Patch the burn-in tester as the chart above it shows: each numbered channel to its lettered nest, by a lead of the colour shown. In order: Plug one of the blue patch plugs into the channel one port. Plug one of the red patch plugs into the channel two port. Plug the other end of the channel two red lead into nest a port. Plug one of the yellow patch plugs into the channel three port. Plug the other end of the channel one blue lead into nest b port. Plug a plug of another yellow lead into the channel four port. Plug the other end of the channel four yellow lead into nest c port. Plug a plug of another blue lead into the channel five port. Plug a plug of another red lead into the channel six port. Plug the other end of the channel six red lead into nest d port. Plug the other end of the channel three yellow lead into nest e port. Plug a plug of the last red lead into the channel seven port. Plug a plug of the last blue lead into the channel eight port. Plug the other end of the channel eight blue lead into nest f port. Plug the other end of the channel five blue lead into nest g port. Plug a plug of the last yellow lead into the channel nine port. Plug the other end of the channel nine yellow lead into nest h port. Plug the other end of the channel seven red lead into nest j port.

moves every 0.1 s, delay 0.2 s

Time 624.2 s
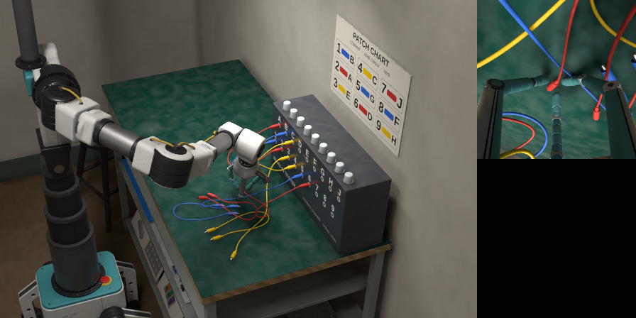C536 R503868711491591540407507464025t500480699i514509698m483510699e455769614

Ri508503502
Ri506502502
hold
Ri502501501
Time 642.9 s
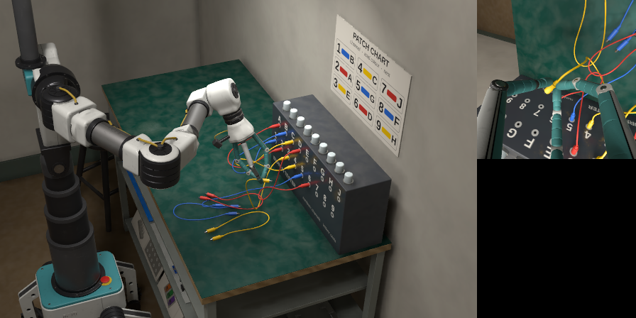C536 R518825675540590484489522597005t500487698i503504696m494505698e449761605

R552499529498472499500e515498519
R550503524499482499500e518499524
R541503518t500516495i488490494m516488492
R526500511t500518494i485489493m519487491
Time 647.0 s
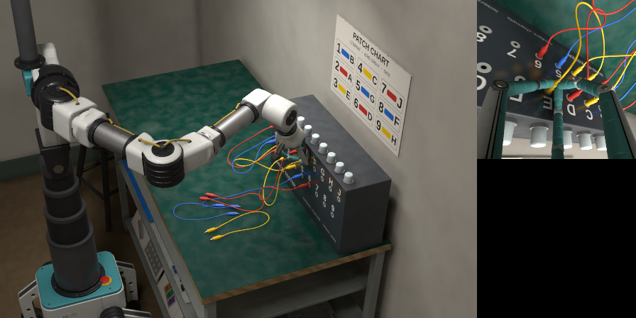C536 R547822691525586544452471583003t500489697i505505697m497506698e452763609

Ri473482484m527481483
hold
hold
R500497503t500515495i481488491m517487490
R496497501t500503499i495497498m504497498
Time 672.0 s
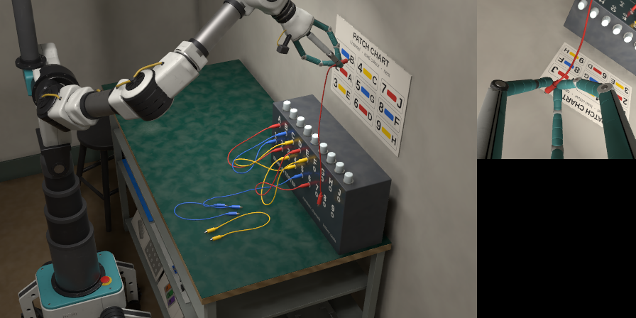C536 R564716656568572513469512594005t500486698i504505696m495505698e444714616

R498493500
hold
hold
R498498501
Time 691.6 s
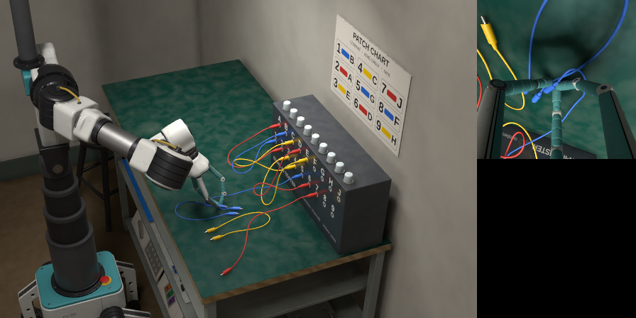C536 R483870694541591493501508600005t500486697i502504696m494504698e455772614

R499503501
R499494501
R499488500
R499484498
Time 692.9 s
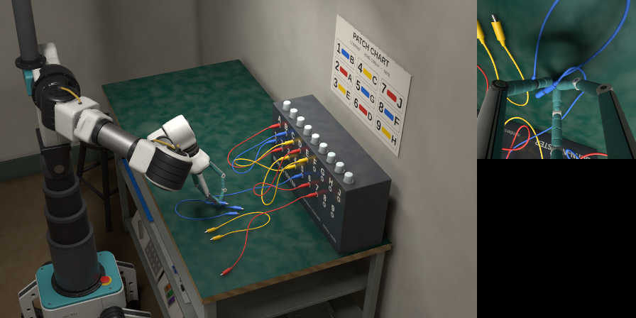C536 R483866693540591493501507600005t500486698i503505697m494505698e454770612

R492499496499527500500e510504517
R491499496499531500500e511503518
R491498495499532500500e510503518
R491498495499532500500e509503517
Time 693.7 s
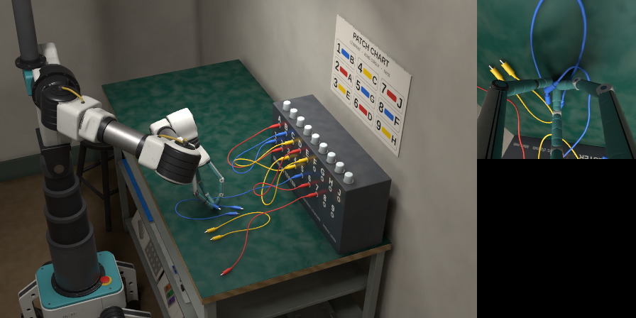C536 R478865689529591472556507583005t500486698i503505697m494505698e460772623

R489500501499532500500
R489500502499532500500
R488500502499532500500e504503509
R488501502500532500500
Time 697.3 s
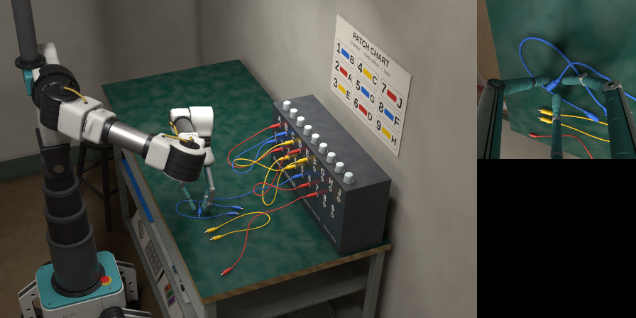C536 R469867688498591459599507511030t500479700i520511700m482510699e463776630

R510476503500470500500i498500499e500485495
R512483503500464500500i482493496e499486494
R513489503499461500500i479492496
R515491503500460500500i485494497
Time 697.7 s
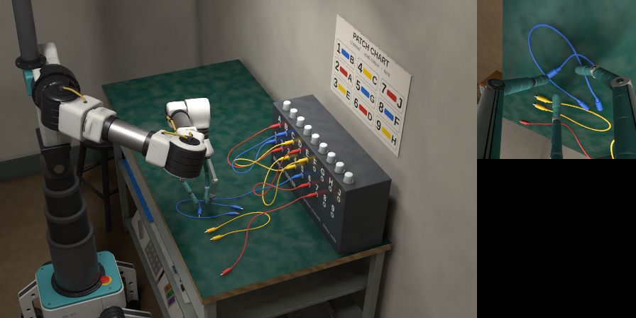C536 R472859689508591460594507535042t500479700i537518704m482510699e463772629

R515492503500459500500
R515492502500459500500
R515493502500459499500
R515493502500459499500e485491471
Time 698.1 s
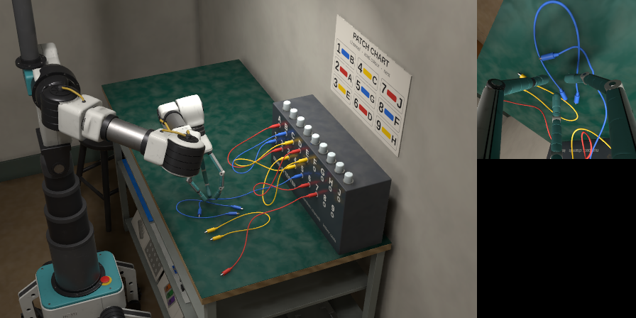C536 R479857690524591467570507571029t500479700i518511700m482510699e461769624

R516493502500459499500e483490469
R519498502500462500500
R523508503500467500500
R525517503500475500500
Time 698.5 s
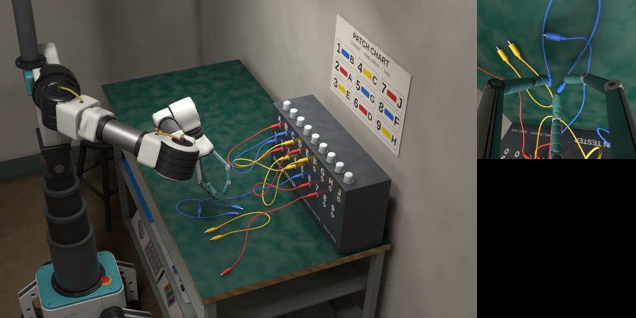C536 R485855692536591481533507594029t500479700i518510700m482510699e457767616

R523521504
R516519503
hold
R503505502500499499500
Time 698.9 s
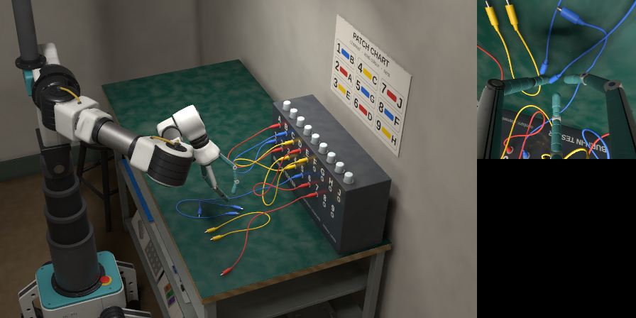C536 R493860693540591490507507599029t500479700i518510700m482510699e455768613

hold
hold
hold
R505501501500517500500
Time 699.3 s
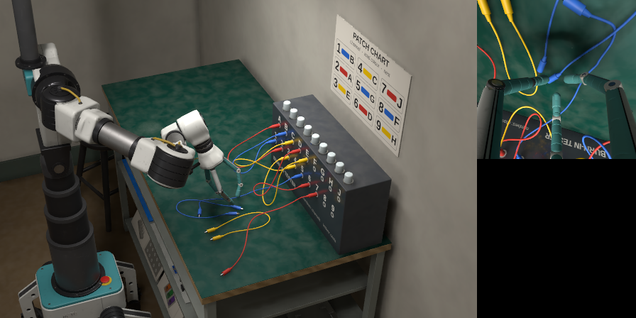C536 R494862693540591491506507600029t500479700i518510700m482510699e455769613

R510504501500531500500e515503525
R510509502500531500500
R506513502500520500500
R501515500
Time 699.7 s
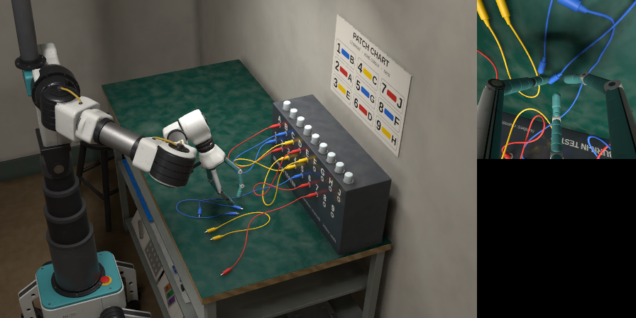C536 R496863693538591484524507597029t500479700i518510700m482510699e459770619

R499515499
R499513500
R499510501
Ri504502502
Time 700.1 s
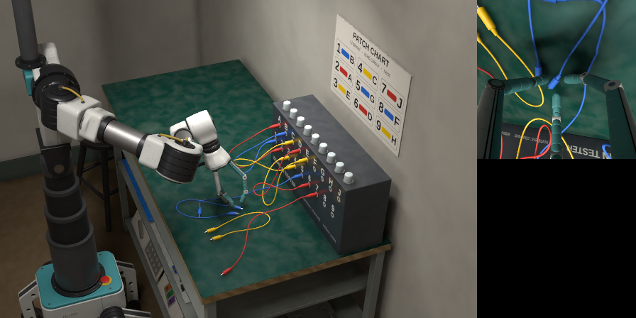C536 R497868693536591480535507593026t500479700i514509698m482510699e460772622

Ri508503503
Ri511505504
Ri513506505
Ri514506506
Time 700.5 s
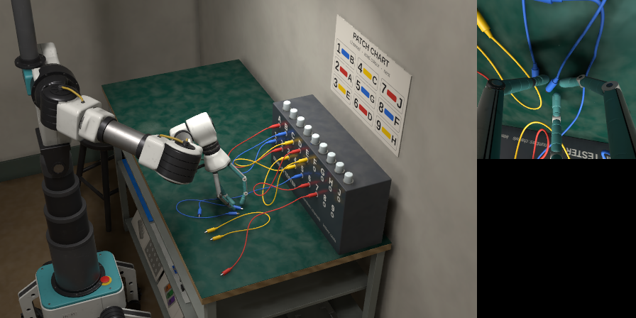C536 R497869693536591480536506593023t500479700i510507696m482510699e460773622

Ri516507506
Rt500503500i509504505m502499500
R499506498t500505500i504501504m504497500
R500508497t500505500i503501503
R500511497t500505500i503500503m504498500
R500513497t500505500i503500503m504498500
R500514498t500499500i507502503m504498500
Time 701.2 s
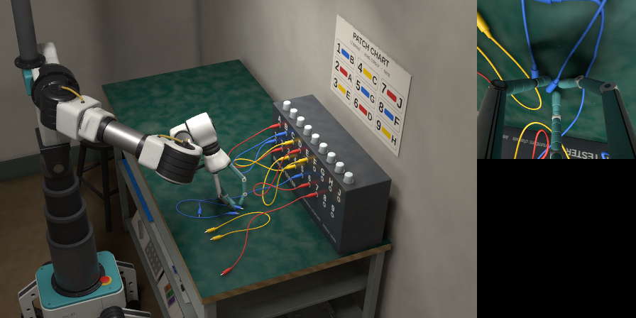C536 R497869693536591480536506593015t500484699i507506696m486508699e460773622

Rm504498500
Rm504498500
Rt500497501m504498500
Rt500497501m504497500
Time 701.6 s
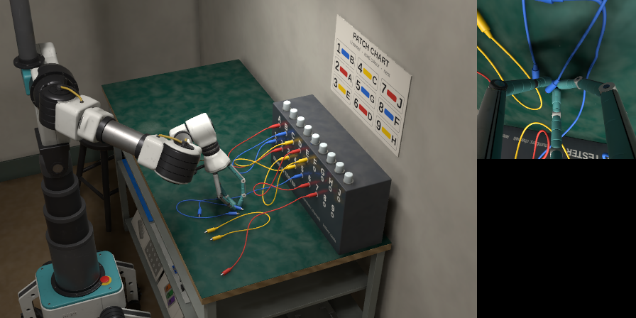C536 R497870693536591479536507593010t500484698i505505695m491506699e460773623

Rt500501501i503500503m505497498
Rt500509498i494496499m514492493
Rt500517495i485491494m523487488
Rt500518494i484489493m523486488
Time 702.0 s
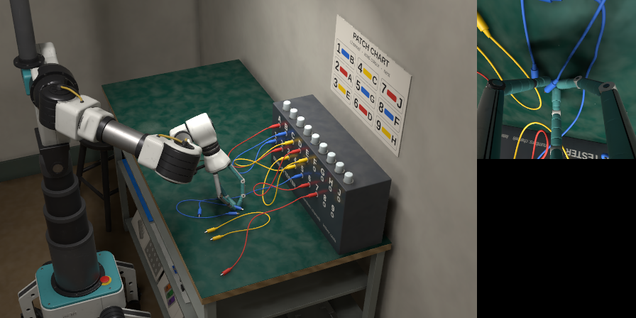C536 R497870693537591479536507593008t500483698i505504695m493504699e460773623

R499512498i485490493
R499511499t500513496i489492495m517490492
R499505499t500504499i496498499m506497498
R498498500500500501500t500499500i501500500m499500500
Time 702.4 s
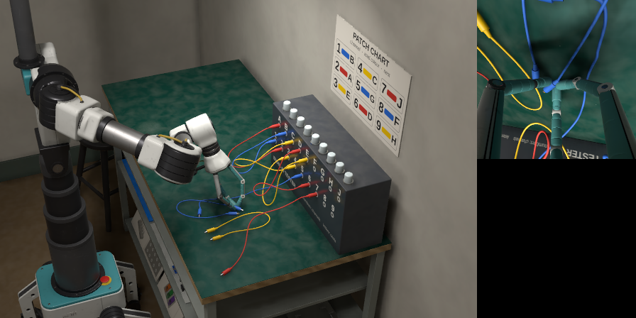C536 R497870693537591479536507593004t500485697i503503695m495503698e460773623

R498497500t500499500i501501500m499501500
R498497500500500500500t500498500i502501500m499501500
Rt500498501i503501501m499501500
Rt500498500
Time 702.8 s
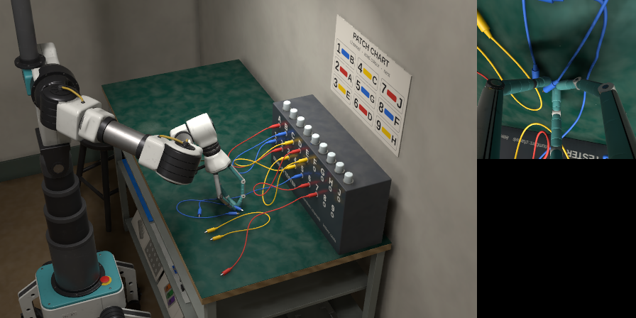C536 R497870693536591479536508593009t500482697i504505695m493504698e460773622

hold
Rt500501500
Rt500503500
Rt500504500i501500500
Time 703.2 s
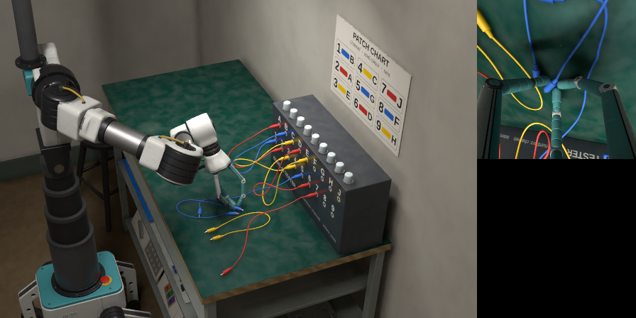C536 R497870693536591479536507593011t500480697i506505695m492505698e460773622

R499497501t500504500
R499494501t500502500
R499492501t500502500
R499491500
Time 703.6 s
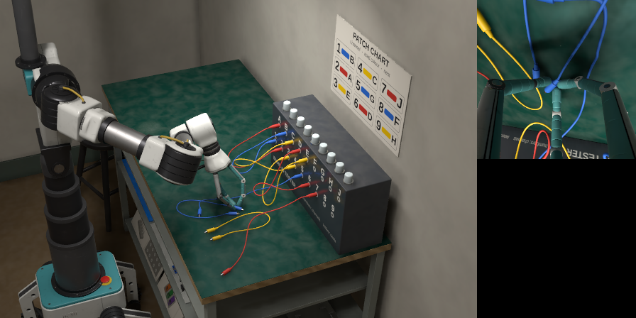C536 R497869693536591479536507593010t500485697i507505696m492506698e460773622

R499492500
Rt500501499
hold
hold
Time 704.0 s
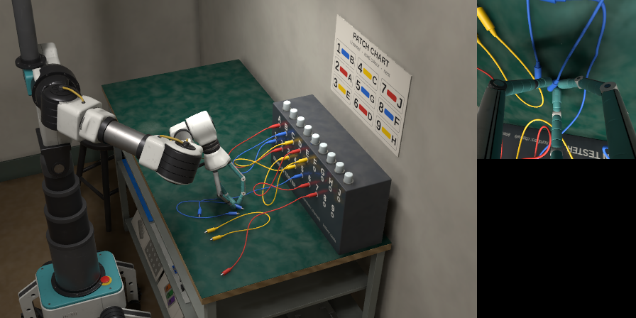C536 R497867693536591479536507593009t500485697i507505696m492505698e460772622

hold
R503499500500503500500i499499500
R507500500500506500500
R507504500500506500500i499499499
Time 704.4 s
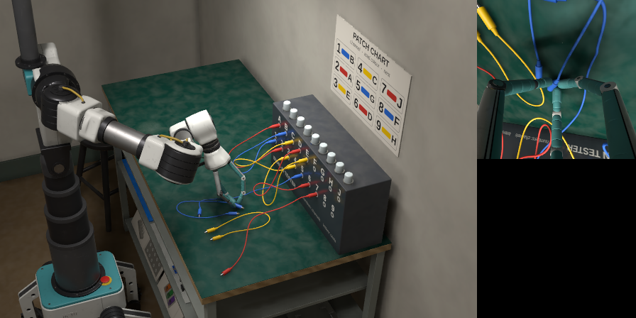C536 R497867693536591479536507593009t500486697i507505696m492505698e460772622

R504509501e502501503
R501509500
R500507500
hold
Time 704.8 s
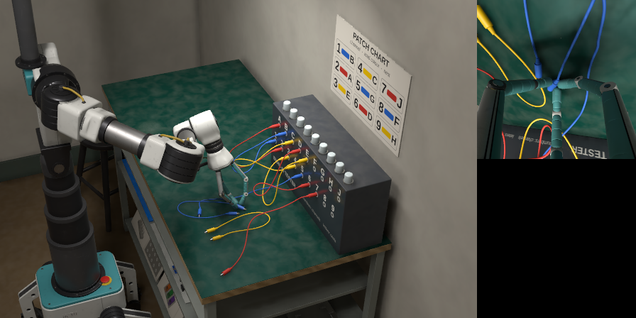C536 R499869692535591477541507591008t500486696i506505695m492505698e461772624

Ri500500501
hold
Rt500501501
Ri501501501m500499500
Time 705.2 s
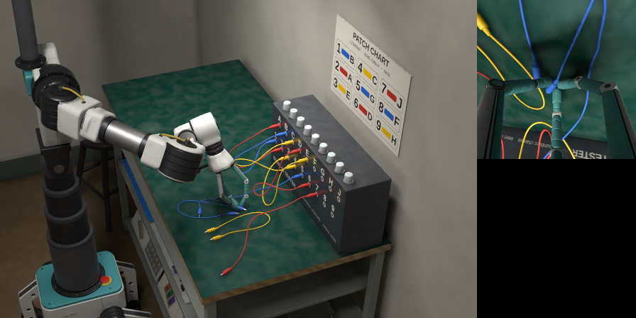C536 R499870692535591477541507591009t500485697i506505695m492506698e461773624

hold
Rt500499501i505501503m501498500
R499503501t500506499i496496500m511493496
R500505501t500514495i486491495m520488491
R499509500t500518493i483490492m521488490
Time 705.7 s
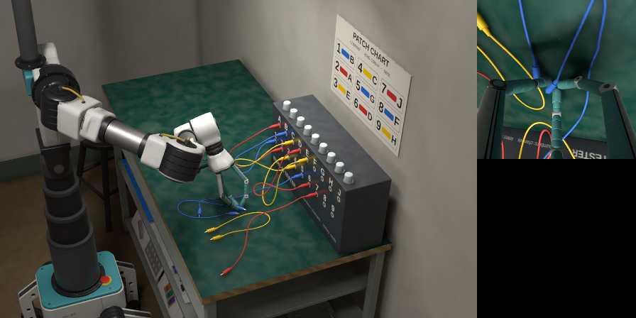C536 R499870692535591477541507591009t500484698i506504696m492505698e461773624

R499512500t500519493i482490492m519488491
R499512500t500518494
R499512500501500501500i483490493m521487490
hold
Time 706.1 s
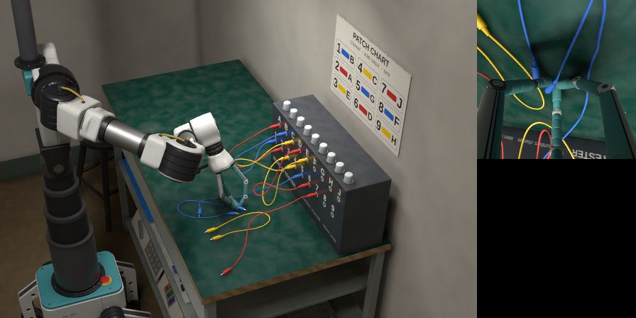C536 R500870693535591477541507591004t500485697i504503695m495504697e461773624

hold
hold
R499505500500500501500t500509498i492495497m511494496
R499499500500500500500t500500501i500500501m500500501
R499497500t500499500i501500500m499500500
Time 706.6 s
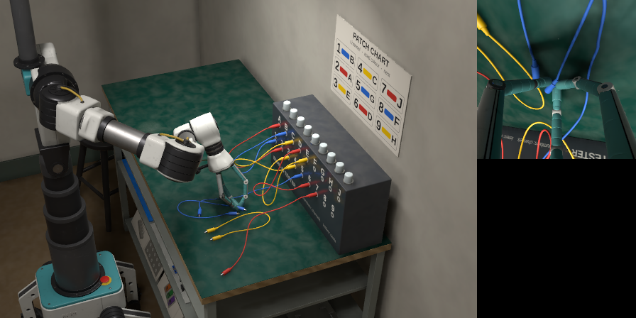C536 R500870693535591477541507591004t500485697i504503695m496503697e461773624

Rt500498500i502501500m499501500
Rt500498499i502501500m499501499
Ri502501500m499501499
Rt500499500
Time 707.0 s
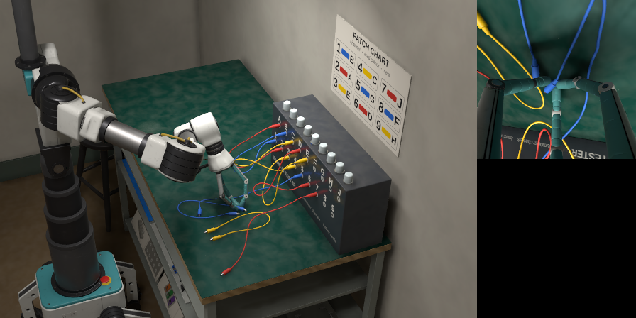C536 R500870692535591477541508591009t500482697i505504695m494505698e461773624

Rt500501500m499500500
Rt500502500
Rt500504500
R498497501i502501500m499501500
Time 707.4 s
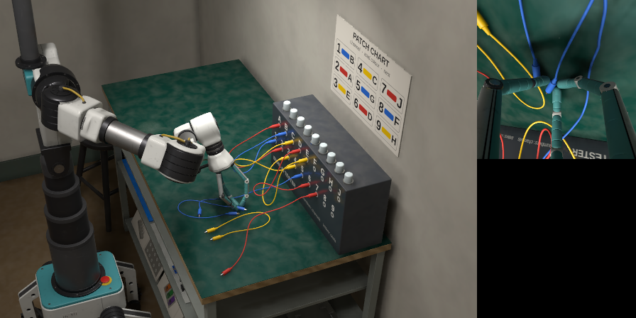C536 R500870692535591477541507591011t500482697i507504695m492505697e461773624

R498495501
R499492501i501501501m499500500
R499491501
R499492501t500498501i505503502m493503501
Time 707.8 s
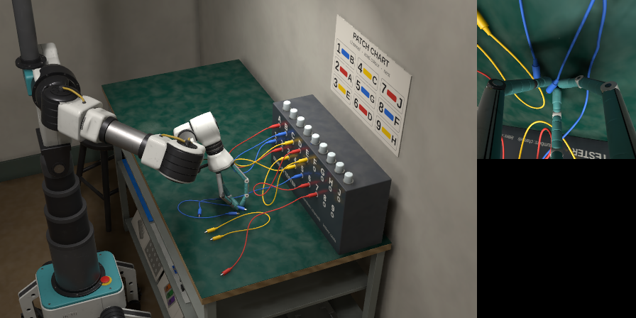C536 R499869693535591477541507591011t500485697i508505695m492506697e461773624

Rt500496502i507503503m492504502
Rt500496502i507503503
Rt500497501i505502502m497502501
R499499500
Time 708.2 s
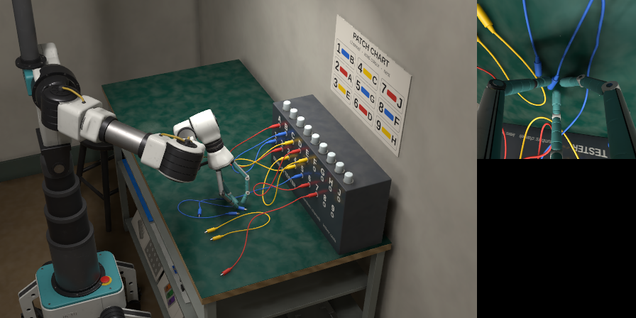C536 R500867693535591477541507591022t500482699i514508698m485509699e461772624

Rm499501500
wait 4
R499499500
hold
hold
R499499499500496501500
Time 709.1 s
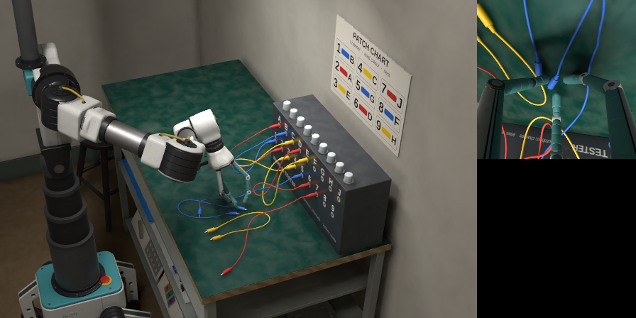C536 R500867692535591477541507591027t500480699i517510700m483510699e461772623

R498500497501493501500
R498504497501493501500
R498508498
R498509500
R499509500i503501501
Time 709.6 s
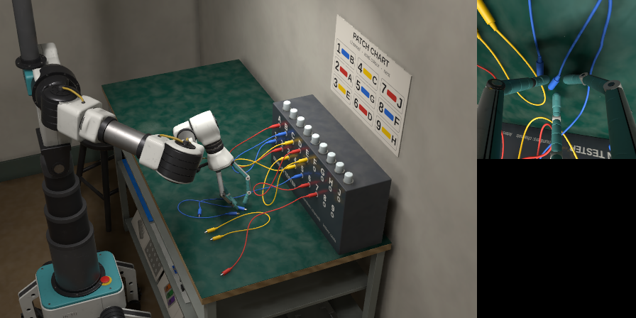C536 R500868692536591480535507593026t500480699i516510699m483510699e459772621

R500507499i506502502
Ri509504504
Ri512505505
Ri514506506
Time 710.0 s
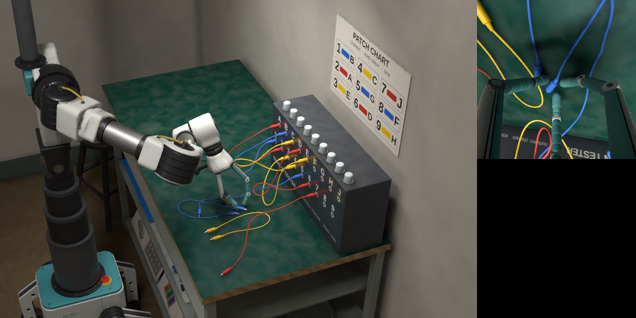C536 R499869692536591481534506594022t500480699i510507696m483510699e459773621

Ri516507506
Ri517507507
Rt500502500i510504505m502499500
R499506498t500504500i504501504m504498500
R499509497i502500503m504498500
R500512497t500504500m504497500
R500514497t500504500i503500503m504497500
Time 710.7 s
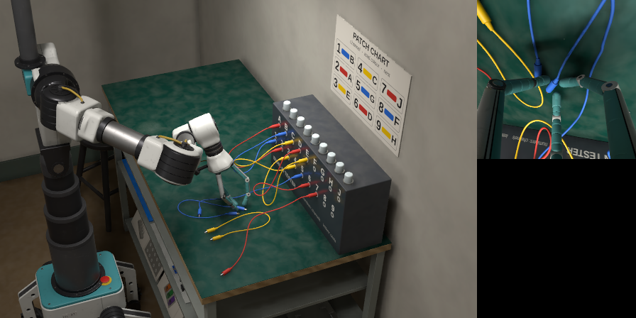C536 R499869692536591481534506594016t500483699i507506696m485509699e459773621

R500514498t500503501i503500504e500503501
Rt500498501i508502504m504498500
Rm504498500
R500514498i509503503m504498500
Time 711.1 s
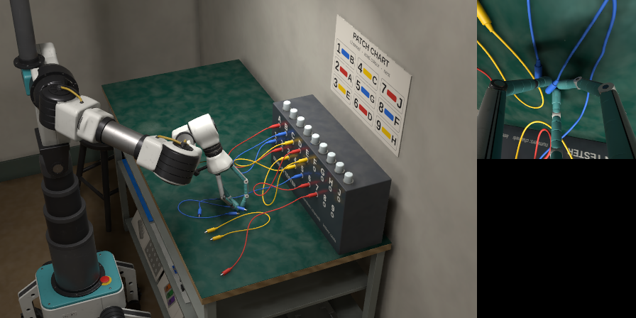C536 R499870692536591480534507594009t500485699i504505696m490506699e459773622

Rt500497501m504497500
Rt500504499i498497500m508495496
Rt500511497i489492497m517490492
Rt500519494i482488492m525486487
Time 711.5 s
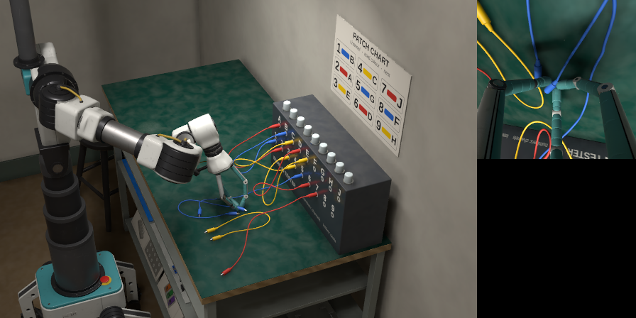C536 R499870692536591480534507594008t500483698i504504696m492505700e460773622

Rt500518495
hold
R499511499i484489492
R499503499
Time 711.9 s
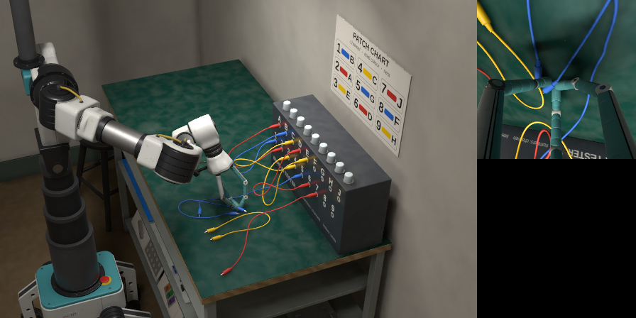C536 R499870692537591480535507594004t500485697i502503696m494503698e459773622

R499492500501499501500
R499473499500498501500
R499453497500495500500
R496435492499492500500t500510497i491493496m516491493e490468478
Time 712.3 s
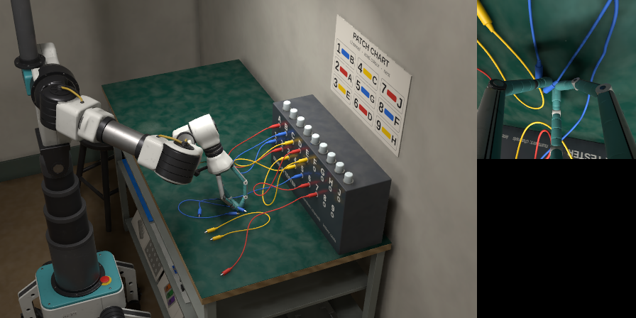C536 R499869691535591480534508594004t500485697i502503696m494504698e459772621

R494429486498488501500
R493427480497485501500
R492428476496482502500
R492428473496481501500
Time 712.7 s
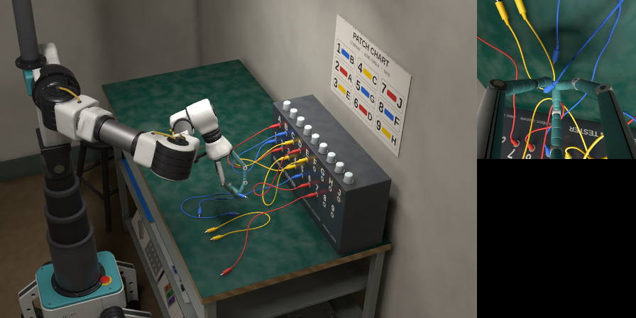C536 R499845687538591483521509597004t500485698i502503696m494504698e455762612

R494430471496480501500
R502439466495479501500
R513452462495477501500
R528479460495477501500
